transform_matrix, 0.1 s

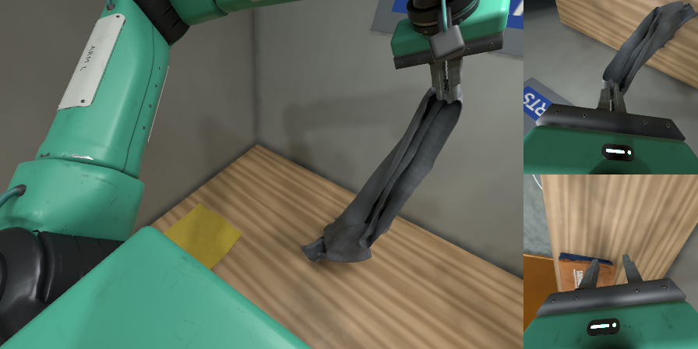R 434 -375 1157, 0 0 -100, 96 28 0, 45. L 571 -1 1442, 39 -42 -82, 7 90 -43, 4. Base. Head 34 46. Camera 122 44 1608, 57 39 -72, 56 -83 0
right matrix: -0.278 0.961 0.000 0.434 0.961 0.278 0.002 -0.375 0.002 0.001 -1.000 1.157; gripper: 0.045
left matrix: -0.919 0.066 0.389 0.571 -0.112 0.901 -0.418 -0.001 -0.379 -0.428 -0.821 1.442; gripper: 0.004
base: 0.000 0.000 0.000
head: 0.599 0.798

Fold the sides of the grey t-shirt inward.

right matrix: -0.278 0.961 0.000 0.434 0.961 0.278 0.002 -0.375 0.002 0.001 -1.000 1.176
left matrix: -0.918 0.068 0.391 0.570 -0.112 0.901 -0.419 -0.002 -0.380 -0.429 -0.819 1.461; gripper: 0.000
head: 0.598 0.798
